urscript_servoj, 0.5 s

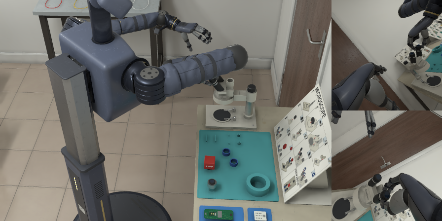R joints 92 18 -123 124 23 -112 111, 490 -115 1026, 42 -42 -81, 89 0 46, 22, tips 15 28 124, 24 65 125, 7 65 125, -10 43 56, -22 42 51. L joints 49 36 -49 70 129 -52 -81, 629 108 1031, 22 -61 -76, -19 74 -65, 96, tips 15 12 123, 21 -106 124, 4 -106 125, -13 -107 122, -28 -104 102. Torso joints 789. Base. Camera -678 -1184 2255, 48 57 -66, 75 -66 -3
servoj([1.6070, 0.3089, -2.1493, 2.1684, 0.4020, -1.9550, 1.9291]) # right
rq_move(197) # right
set_thumb([0.015, 0.028, 0.124]) # right
set_index([0.024, 0.065, 0.125]) # right
set_middle([0.007, 0.065, 0.125]) # right
set_ring([-0.010, 0.043, 0.056]) # right
set_little([-0.022, 0.042, 0.051]) # right
servoj([0.8554, 0.6349, -0.8518, 1.2297, 2.2440, -0.9076, -1.4186]) # left
rq_move(0) # left
set_thumb([0.015, 0.012, 0.123]) # left
set_index([0.021, -0.106, 0.124]) # left
set_middle([0.004, -0.106, 0.125]) # left
set_ring([-0.013, -0.107, 0.122]) # left
set_little([-0.028, -0.104, 0.102]) # left
set_torso([0.789])
set_base([0.000, 0.000, 0.0000])

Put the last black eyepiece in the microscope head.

servoj([1.5964, 0.3165, -2.1638, 2.1556, 0.3823, -1.9382, 1.9314]) # right
rq_move(236) # right
set_thumb([0.017, 0.049, 0.118]) # right
set_index([0.022, 0.053, 0.122]) # right
set_middle([0.006, 0.055, 0.121]) # right
set_ring([-0.011, 0.043, 0.056]) # right
servoj([0.8560, 0.6340, -0.8520, 1.2276, 2.2439, -0.9084, -1.4192]) # left
set_base([0.000, 0.000, -0.0004])
